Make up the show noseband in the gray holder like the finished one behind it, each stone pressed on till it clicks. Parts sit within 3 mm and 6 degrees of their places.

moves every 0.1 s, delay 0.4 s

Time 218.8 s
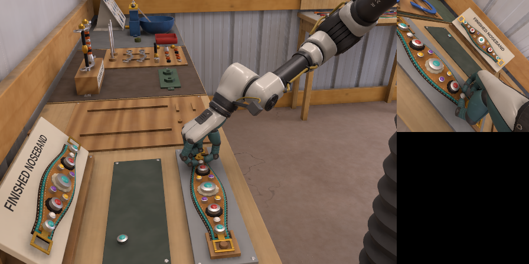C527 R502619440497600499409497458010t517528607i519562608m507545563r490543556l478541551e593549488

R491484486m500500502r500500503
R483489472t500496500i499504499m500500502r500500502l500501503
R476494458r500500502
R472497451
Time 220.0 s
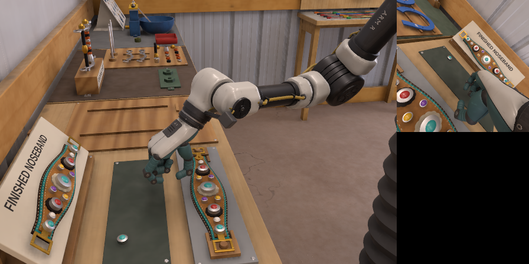C527 R483613409497600499410497458015t517525606i517568607m507543574r490541566l478539560e579571445

R478504461
R484504472
R493502486
R498499495
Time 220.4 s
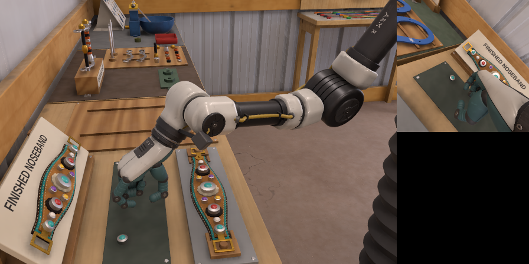C527 R472613392497600499410497458015t517525606i517568607m507543574r490541566l478539560e571570427

hold
hold
hold
hold
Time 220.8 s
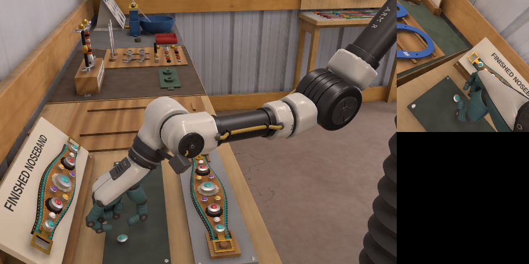C527 R465616380497600499410497457015t517525606i517568607m507543574r490541566l478539560e564565414

hold
R502498500
hold
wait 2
R502506500
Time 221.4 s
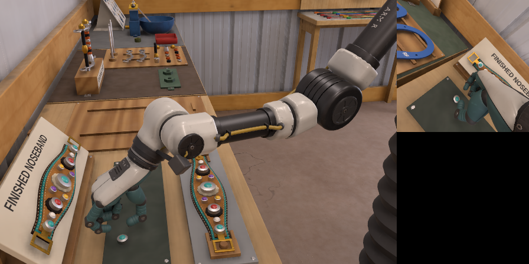C527 R465616380497600499409497458015t517525606i517568607m507543574r490541566l478539560e564565414

R503514500
R503517500
R502514500
R501508500
hold
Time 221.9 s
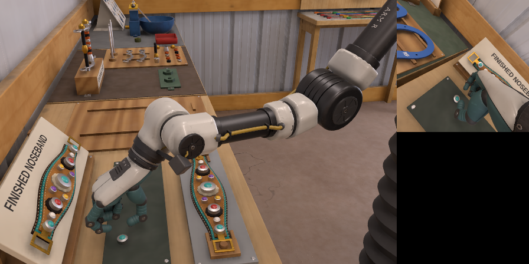C527 R465617380497600499409497458015t517525606i517568607m507543574r490541566l478539560e564565413

hold
Rt500506500i501494500
Rt500505501i500499500
Rt500503499i500497499m500500499r500500499l500500499
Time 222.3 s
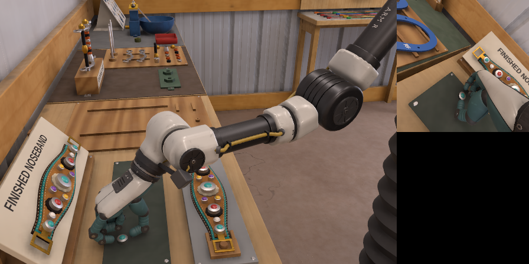C527 R465623380497600499409497458015t517525606i517568607m507543574r490541566l478539560e564565413

Rt500502500i500495500m499500500r500500501l501500500
Ri500496500
Rt500502501i500496501m500500501
Rt500499500i500499500
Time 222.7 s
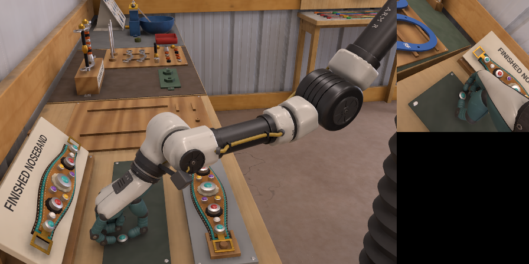C527 R465623380497600499409497458010t517529606i518565608m507543574r490541566l478539560e564565413

Rt501502498i501496498m500500499r500500498l500500499
Rm500500497r500500497l500500497
Rt501504498i501496498
Rt500503499m500500497r500500497
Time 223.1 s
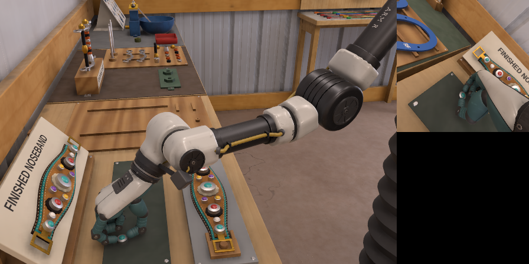C527 R465623380497600499409497458006t517531607i518562608m506543574r490541566l479539560e564565413

Rm500500497l500501498
Rr500501498
hold
Rt500504498i501494498m500501498r500501498l500500498
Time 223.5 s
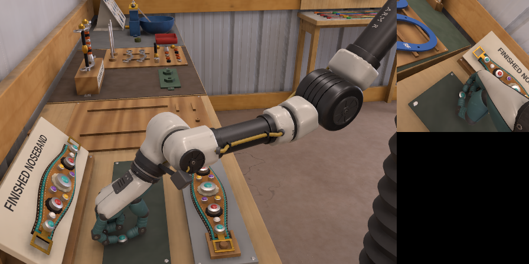C527 R465623380497600499409497458006t518531606i518562607m506543572r490540564l479540557e564565413

Rt500505498i501493498m500500498r500501497
R501493499t500506497i501493497m500500497l500500498
R501482499
R503473502t500508496i501491496m500501497r499501498l500501498
R506470508
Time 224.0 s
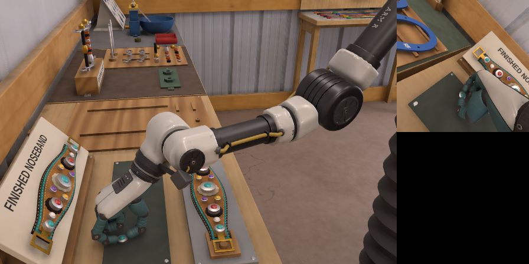C527 R465623380497600499409497458006t518531606i518562608m506544568r490541561l479540555e564565413

R512477520
R519486534
R525495544
R528498549m500500499r500500499l500500499
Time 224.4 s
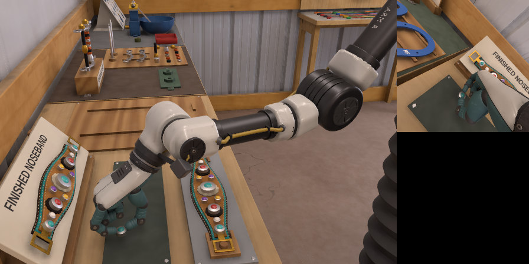C527 R466615381497600499409497458006t518531607i518561608m506544564r490543557l478541552e566566415

R528499551
R528499551
R528498550
R528498550
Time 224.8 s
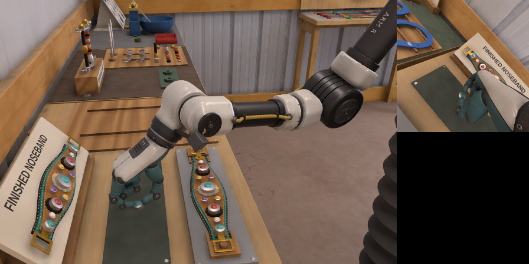C527 R473612394497600499409497458006t518531607i518561608m506545564r489543557l478541552e571570427

R528498551
R528499551
R528499550
R527499548
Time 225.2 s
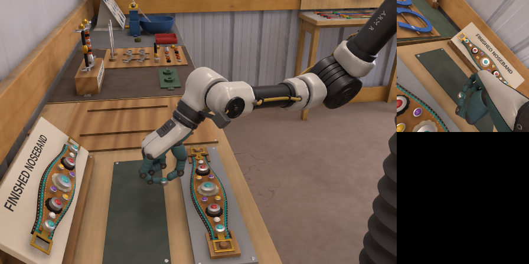C527 R484612415497600499409496458006t518531607i518561608m506545563r490543556l478541551e580570452

R524498543
R519498534
R513499522
R507499510
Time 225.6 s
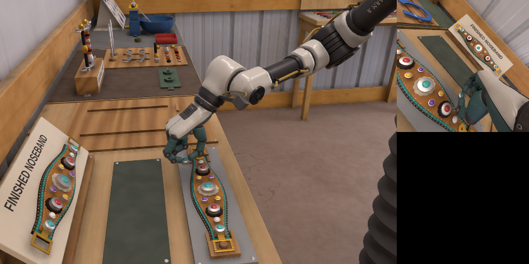C527 R495612435497600499409496458006t518531607i518561608m506545563r490543556l478541551e588555480

hold
hold
hold
hold
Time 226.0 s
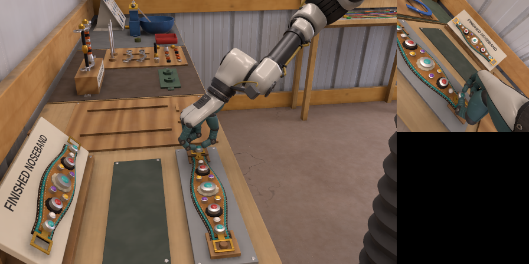C527 R501612447497600499410496457006t518531607i518561608m506545563r490543556l478541551e586531497

hold
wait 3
R500505499
R499512499
R500514499
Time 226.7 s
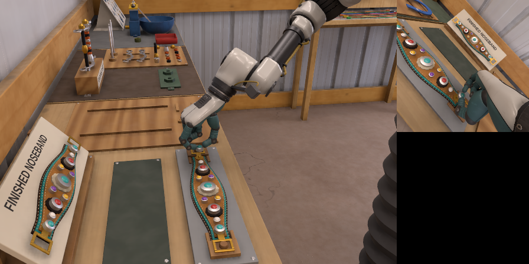C527 R502612448497600499409497458006t518531607i518561608m506545563r490543556l478541551e585529498

R500510499
R500505499
hold
hold
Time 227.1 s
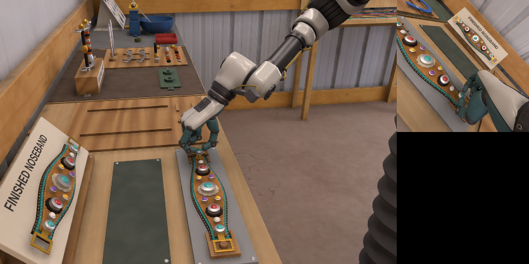C527 R501615448497600499409497458006t518531607i518561608m506545563r490543556l478541551e588534497

hold
R501495500
R501489500
R500488499
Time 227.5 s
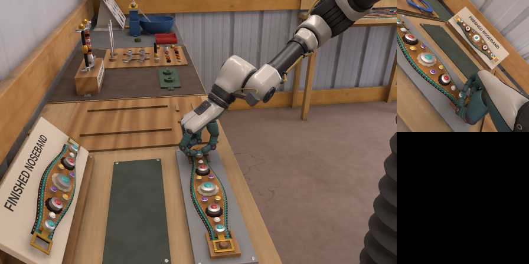C527 R501616447496600498410496457006t518531606i518561608m506545563r490543556l478541551e590538495

hold
hold
hold
hold
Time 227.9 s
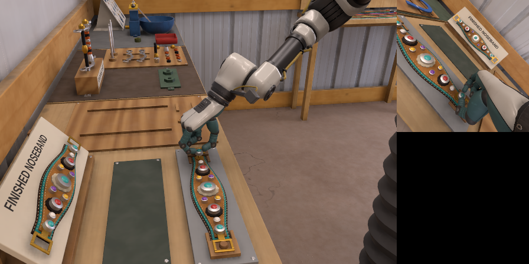C527 R501614448497600499409497458006t518531607i518561608m506545563r490543556l478541551e587533497

hold
hold
hold
hold
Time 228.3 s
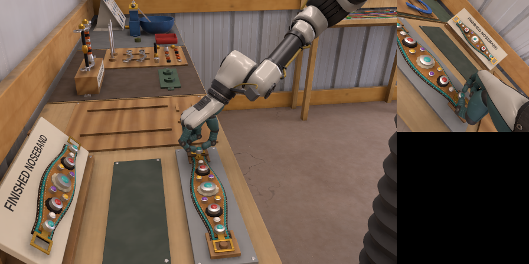C527 R501613448497600499409497458006t518531607i518561608m506545563r490543556l478541551e587532497

hold
R500503499
R500508498
R501509498
R501507498
R501504499
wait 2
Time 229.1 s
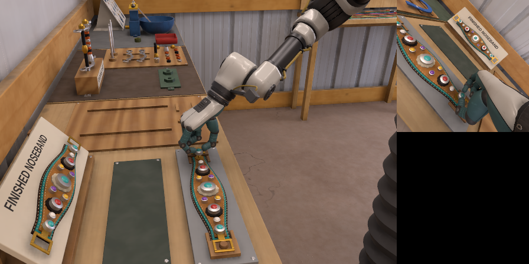C527 R501615448497600499409497458006t518531607i518561608m506545563r490543556l478541551e589536496

R500504500t499510495i502489494
R500508500t501517491i504483489m500500501l501500501
R500511500t502523487i505478486
R500513500m500501500l501500500
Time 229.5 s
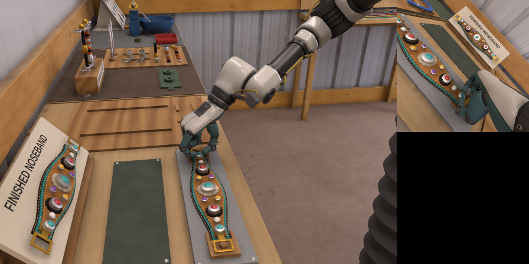C527 R501617447497600499410496457006t518531607i518561608m506545563r490543556l478541551e590539494

R500514500
R500511500m500500499
R500505501
R500499501
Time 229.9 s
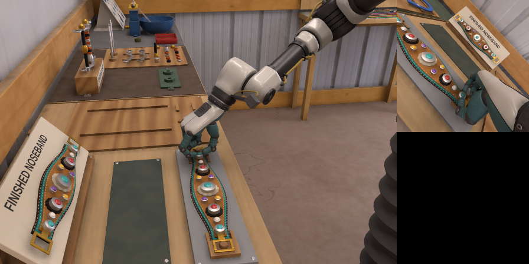C527 R501617447496600498410496457007t518531606i518561607m506545564r490543556l478541551e591541493

R500498500
hold
hold
Rt502519490i504483490
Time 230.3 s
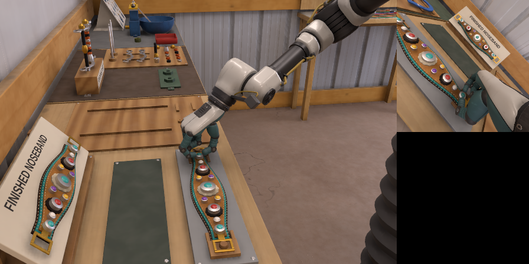C527 R501617447496600498410496457007t518531606i518561607m506545563r490543556l478541551e590541493

Rt500507497i501494497
Rt500499500i500501500
Rt500496501i500503500
Rt499494500i499505500
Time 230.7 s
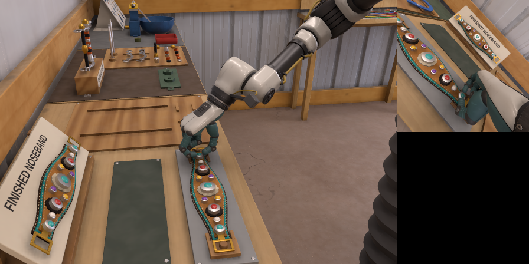C527 R501617447497600499410497457007t518531607i518560608m506545563r490543556l478541551e590539494

Ri499507500m500499505r500499502l500500503
Rt499499499m500498507r500498507l500499503
Rt500501499i500502499m500498508l501498506
R501496499m500500506r500499503l501498504
R500487500i500499500m500501504r500500502l500500503
R500477500r500500502l500500502
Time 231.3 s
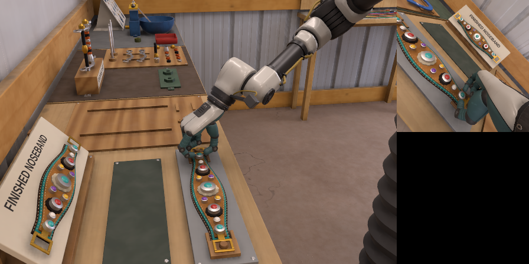C527 R501617448497600499409497458014t517526607i517565608m506544564r490542557l478541552e590540494

R500475500m500500502
R501481498m500500501r500500502
R501490497l501500501
hold
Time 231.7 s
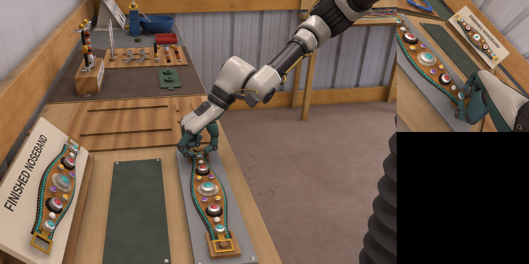C527 R501616448497600499409496458014t517526606i517567607m506543573r490541563l479539557e589537495

R501498499
hold
hold
hold
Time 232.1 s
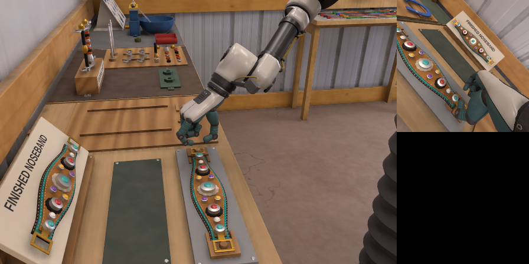C527 R501609447497600499410497458013t517527606i517567608m506543574r490541565l479539559e581521499

R507494489t499489502i499512501
R514490477t498488502i498512501
R522486464
R525484458
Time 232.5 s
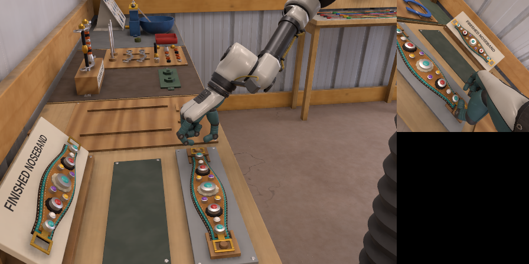C527 R501609447497600499410497458013t517527606i517567608m506543574r490541566l479539559e581520499

R527482456
R527483456
R523486463
R516490471
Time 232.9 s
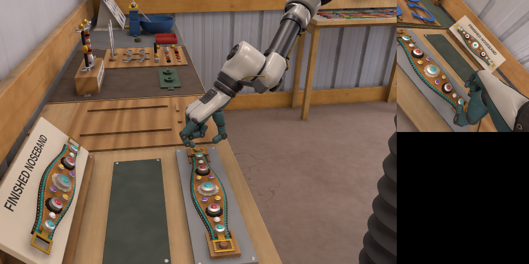C527 R506606440497600499409497458030t516516608i516578609m506544574r490541566l479539559e581520500

R508494484
hold
hold
hold
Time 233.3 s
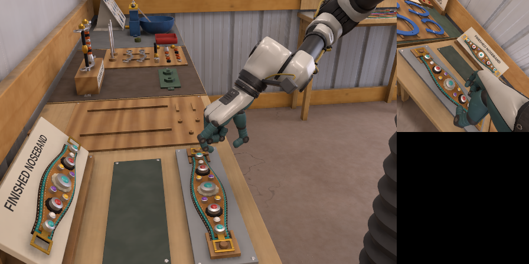C527 R516600424497600498409496458031t515515608i516579609m506544574r490541566l479539559e594542493

hold
hold
R499500498
hold
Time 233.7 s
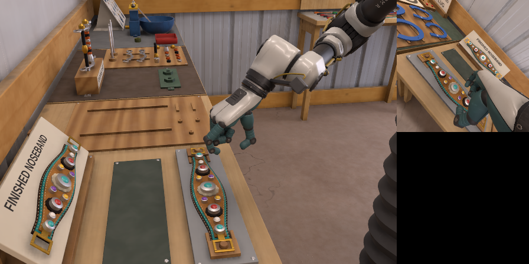C527 R518598420497600499409497458031t515515608i516579609m506544574r490541566l479539559e598549489

R499500498
hold
hold
hold
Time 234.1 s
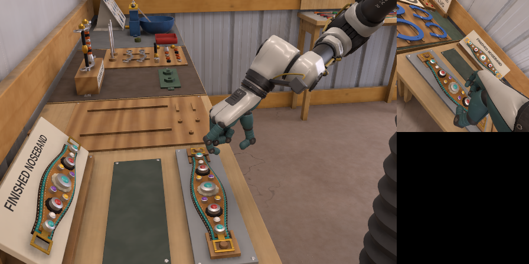C527 R518599420497600499409497458031t515515608i516579609m506544574r490541566l479539559e598550489

hold
hold
hold
hold
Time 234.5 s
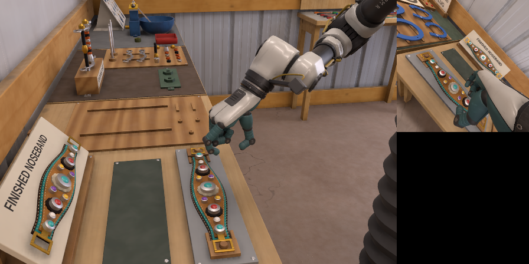C527 R518599420497600499409497458031t515515608i516579609m506544574r490541566l479539559e598550488

hold
hold
hold
hold
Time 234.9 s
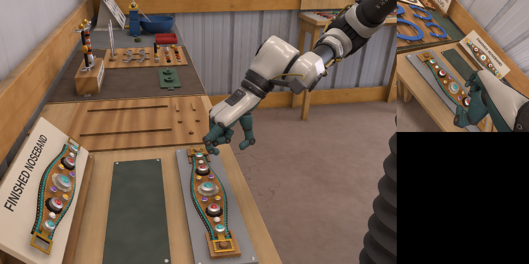C527 R518599420497600499409497458031t515515608i516579609m506544574r490541566l479539559e598550488

hold
hold
hold
hold
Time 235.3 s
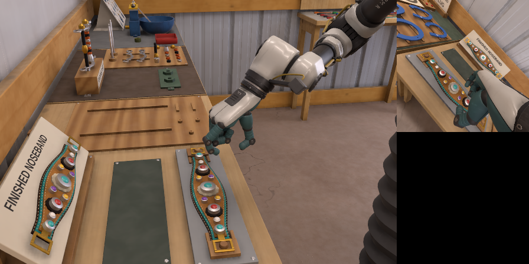C527 R518599420497600499409497458031t515515608i516579609m506544574r490541566l479539559e598550488

done
